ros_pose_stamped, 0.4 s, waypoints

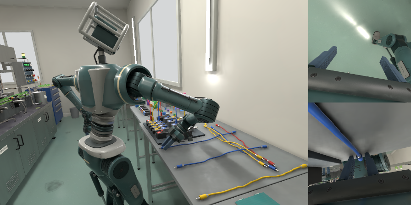R 240 -204 865, -62 41 -67, -55 -83 0, 27. L 88 404 791, 0 -2 -100, 0 -100 2, 110. Base. Camera -429 -783 1332, 70 67 -22, 68 -73 -6
right_pose: {position: {x: 0.2395, y: -0.2045, z: 0.8655}, orientation: {x: -0.874, y: 0.264, z: 0.390, w: 0.118}}
right_gripper: {position: 0.0269}
left_pose: {position: {x: 0.0885, y: 0.4039, z: 0.7905}, orientation: {x: 1.000, y: 0.000, z: -0.001, w: 0.008}}
left_gripper: {position: 0.1100}
base: {forward: 0.0000, left: 0.0000, turn_left: 0.000}

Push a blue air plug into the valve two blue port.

right_pose: {position: {x: 0.2390, y: -0.2036, z: 0.8644}, orientation: {x: -0.874, y: 0.264, z: 0.390, w: 0.119}}
right_gripper: {position: 0.0005}
left_pose: {position: {x: 0.0885, y: 0.4038, z: 0.7906}, orientation: {x: 1.000, y: 0.000, z: -0.001, w: 0.008}}
